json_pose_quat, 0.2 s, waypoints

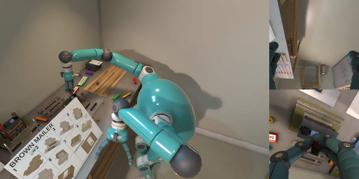R 604 -117 182, 2 8 -100, -6 100 8, 3, tips 0 -11 146, 12 6 145, -12 11 147. L 299 381 207, 12 47 -88, -96 27 1, 126, tips 0 75 145, 12 -74 147, -12 -74 147. Base. Camera 273 717 866, -9 -77 -63, -100 6 6
{"right": {"position": [0.604, -0.117, 0.182], "rotation": [0.009, -0.030, 0.999, 0.038], "gripper": 0.003, "thumb": [0.000, -0.011, 0.146], "index": [0.012, 0.006, 0.145], "middle": [-0.012, 0.011, 0.147]}, "left": {"position": [0.299, 0.381, 0.207], "rotation": [0.195, -0.586, 0.771, 0.154], "gripper": 0.126, "thumb": [0.000, 0.075, 0.145], "index": [0.012, -0.074, 0.147], "middle": [-0.012, -0.074, 0.147]}, "base": [0.000, 0.000, 0.000]}

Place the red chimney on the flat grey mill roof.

{"right": {"position": [0.628, -0.066, 0.163], "rotation": [0.014, -0.031, 0.999, 0.039], "gripper": 0.000, "thumb": [0.000, -0.009, 0.145], "index": [0.012, 0.005, 0.145], "middle": [-0.012, 0.007, 0.145]}, "left": {"rotation": [0.193, -0.588, 0.770, 0.154]}, "base": [0.000, 0.001, 0.001]}
